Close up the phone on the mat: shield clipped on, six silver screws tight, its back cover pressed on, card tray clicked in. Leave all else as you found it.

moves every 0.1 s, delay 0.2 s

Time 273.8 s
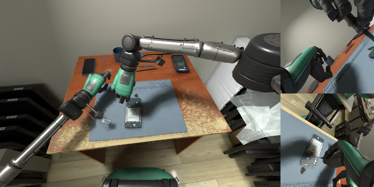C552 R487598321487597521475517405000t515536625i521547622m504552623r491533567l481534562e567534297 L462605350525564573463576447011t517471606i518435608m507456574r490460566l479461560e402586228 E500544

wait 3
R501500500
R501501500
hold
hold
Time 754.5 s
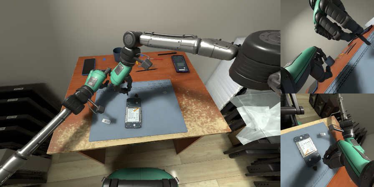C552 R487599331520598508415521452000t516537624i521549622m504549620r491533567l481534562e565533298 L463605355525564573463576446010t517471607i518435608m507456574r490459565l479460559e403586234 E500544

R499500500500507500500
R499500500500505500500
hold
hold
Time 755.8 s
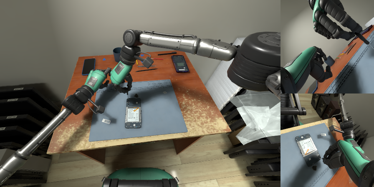C552 R487598331518598510423521440000t516537624i521549622m504549620r491533567l481534562e561534298 L463605355525564573463576446010t517471607i518435608m507456574r490459565l479460559e403586234 E500544

R502500499500457500500
R502499500500463500500e477497499
R502499500500471500500
hold
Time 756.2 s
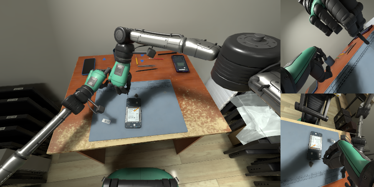C552 R487598331509598518469520407000t516537624i521549622m504549620r491533567l481534562e551534298 L463605355525564573463576446010t517471607i518435608m507456574r490459565l479460559e403586233 E500544

R500500500500497499500
R500501500500505499500
R500501500500507500500
R500501500
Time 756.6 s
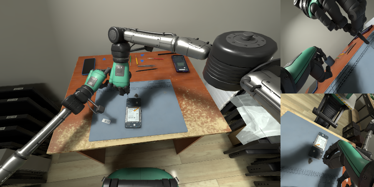C552 R488598331506598520486520403000t516537624i521549622m504549620r491533567l481534562e549534298 L463605355525564573463576446010t517471607i518435608m507456574r490459565l479460559e403586234 E500544

hold
hold
hold
R500500499500502500500
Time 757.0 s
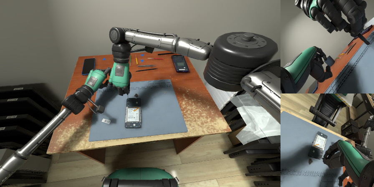C552 R487598331507598519481520404000t516537624i521549622m504549620r491533567l481534562e550534298 L463605355525564573463576446010t517471607i518435608m507456574r490459565l479460559e403586233 E500544

R500500499500504500500
hold
R500500500
hold
hold
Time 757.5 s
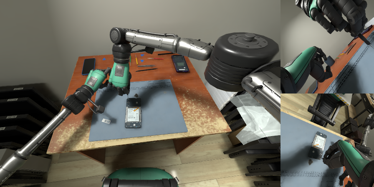C552 R487599331507598519477520405000t516537624i521549622m504549620r491533567l481534562e550534298 L463605355525564573463576446010t517471607i518435608m507456574r490459565l479460559e403586234 E500544

R500500500500502500500
R500500500500504500500
hold
hold
hold
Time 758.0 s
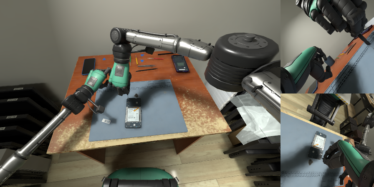C552 R487599331508598519474520406000t516537624i521549622m504549620r491533567l481534562e551534298 L463605355525564573463576446010t517471607i518435608m507456574r490459565l479460559e403586234 E500544

hold
R500500500
hold
hold
hold
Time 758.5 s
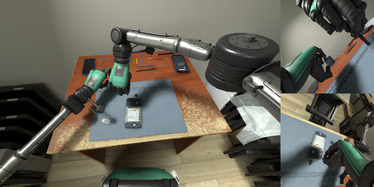C552 R487599331508598519474520406000t516537624i521549622m504549620r491533567l481534562e551534298 L463605355525564573463576446010t517471607i518435608m507456574r490459565l479460559e403586234 E500544

hold
R500501499
hold
hold
hold
